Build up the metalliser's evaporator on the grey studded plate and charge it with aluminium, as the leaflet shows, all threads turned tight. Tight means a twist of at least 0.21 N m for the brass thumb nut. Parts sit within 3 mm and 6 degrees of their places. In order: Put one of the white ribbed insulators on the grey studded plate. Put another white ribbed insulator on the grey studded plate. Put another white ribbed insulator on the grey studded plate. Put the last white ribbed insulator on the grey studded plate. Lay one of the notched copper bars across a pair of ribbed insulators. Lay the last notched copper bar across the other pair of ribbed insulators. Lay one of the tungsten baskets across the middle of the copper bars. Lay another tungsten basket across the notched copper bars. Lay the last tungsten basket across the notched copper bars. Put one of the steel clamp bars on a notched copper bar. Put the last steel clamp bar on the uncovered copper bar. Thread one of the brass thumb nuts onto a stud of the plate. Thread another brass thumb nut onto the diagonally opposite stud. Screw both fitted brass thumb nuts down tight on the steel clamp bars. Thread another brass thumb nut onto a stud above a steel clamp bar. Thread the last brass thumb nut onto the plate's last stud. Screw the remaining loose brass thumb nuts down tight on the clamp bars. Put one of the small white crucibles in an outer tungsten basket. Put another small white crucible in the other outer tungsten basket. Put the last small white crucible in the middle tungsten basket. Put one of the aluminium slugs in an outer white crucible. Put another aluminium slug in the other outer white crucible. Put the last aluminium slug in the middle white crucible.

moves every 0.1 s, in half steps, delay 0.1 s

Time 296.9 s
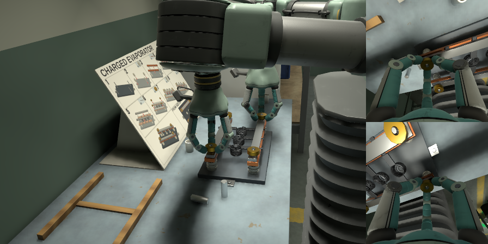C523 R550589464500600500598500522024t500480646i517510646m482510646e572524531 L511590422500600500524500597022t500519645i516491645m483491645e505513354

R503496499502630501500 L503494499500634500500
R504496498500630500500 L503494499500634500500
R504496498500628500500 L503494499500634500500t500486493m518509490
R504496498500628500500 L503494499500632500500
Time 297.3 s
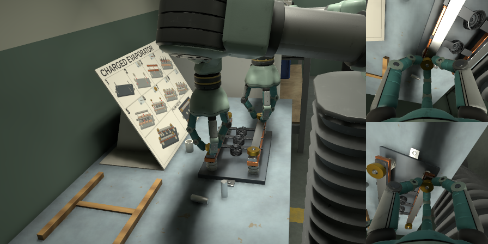C523 R550589464500600500584500445024t500481646i517510646m482510646e572531531 L511590422500600500587500549022t500519646i516491646m483491645e505509355

R504496498500628500500t500508496i491495495 L503494499500632500500
R504496498500630500500 L503494499500632500500
R503496499500630500500t500508497i491495496m510495496 L503494499500632500500
R503496499500630500500t500510496i490494495m511494495 L504494498502632501500
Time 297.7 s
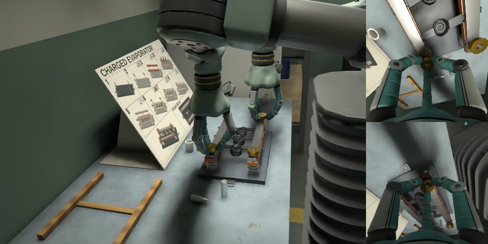C523 R551590464500600500520500402024t500480646i517510646m482510646e572538530 L511590422500600500596500470022t500519646i516491645m483491645e506506356

R503496499500622500500t500511495i488493494m513493494 L504494498500626500500
R504496498500584500500t500510496m512492494 L503494499500588500500
R504496498500542500500t500509496i489493494m511492494 L503494499500544500500
Ri489494495m510493495
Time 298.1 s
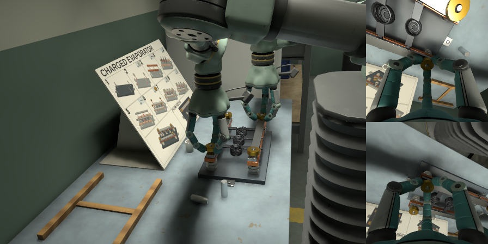C523 R551590465500600500456500410023t500481646i517510646m483510646e572545529 L511590422500600500557500418022t500519646i516491646m483491645e507503357

Rt500508497i490494495
Rm510494495 L503494499500500500500
hold
Rt500508497i491495496m509494496
Rt500507497i492495496
Rm508495496
Rt500506497
Ri493496497 L504492498
hold
Rt500507497i492495496m509495496
Rt500508496i491494495m510494495
Ri490494495
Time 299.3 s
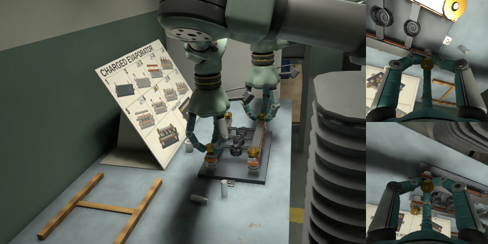C523 R551590465500600500455500411024t500481646i517510646m482510646e572546529 L511590422500600500555500416022t500519645i516491646m483491645e507503357

Rm511494495
R503496499502494501500t500504499i495497498m505497498 L503492499500494500500t500492497i491506496m510505496
R504494498502480501500t500500501i500500501m500500501 L504490498500480500500t500501500i499500500m501500500
R504494498502450501500t500498500i501501500m499501500 L504490498500450500500t500502500i501499500m499499500
R503494499500414500500t500497500i503501500m498502500 L504492498500412500500t500503499i502499499m498499499
R503496499501388498500t500496499i504502499m497502499 L503496499500384500500i502499499m498500499
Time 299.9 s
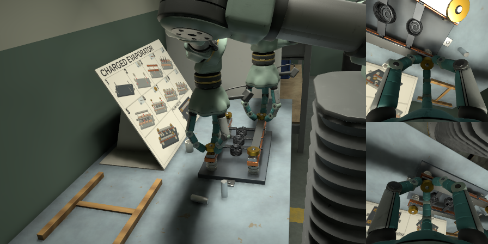C523 R551589464500600500465500406026t500479647i518511647m481510647e572544529 L511589422500600500564500423026t500521646i518490646m482489646e507503357

R501498498501376498500 L502500497500372500500t500502500
R501498498501372498500i502501500 L501498498500368500500t500501500i501499500
R501498498500372500500t500499500 L502498497500368500500
R501496498500372500500t500499500i501500500m500501500 L501498498500368500500i501499500
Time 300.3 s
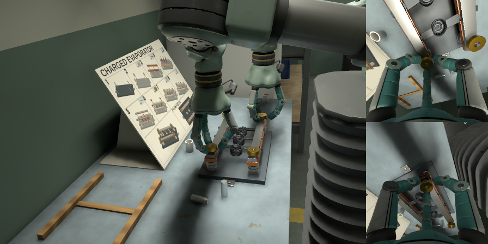C523 R551589464500600501545501411034t500476646i521513646m478512646e572535530 L511589422500600500600500497030t500523645i520489646m480489646e506506356

R501498498500372500500i501500500 L501498498500368500500t500501500i502499500m499499500
R501496498500372500500 L503498499500368500500t500502501i502499501m499499501
R503498499500372500500 L503498499500366500500i502499501m498499501
R503496499500372500500 L501498498500368500500
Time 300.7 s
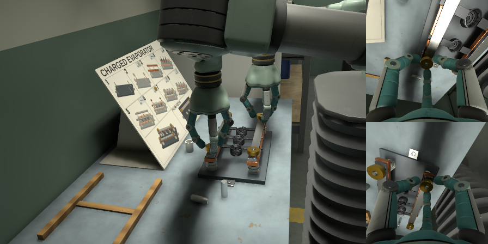C523 R551589464500600501591500460035t500475646i522513646m478513646e571530531 L511589422500600500578500563032t500524645i521488646m479488646e505509355

R503498499501370498500 L501498498500368500500m499499500
R501496498501370498500 L502498497500368500500
R501498498500372500500 L503498499500366500500
R501496498498372499500 L504498498500366500500
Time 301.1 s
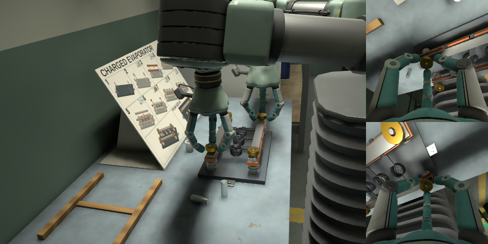C523 R551589465500600501593500537035t500475646i522513646m478513646e571523530 L511589422500600500508500600035t500525646i522488646m478487646e505513354

R503498499498372499500 L503498499500368500500
R503498499500372500500 L503498499500368500500
R501498498500372500500 L501498498500368500500
R501496498500370500500 L501498498498368499500
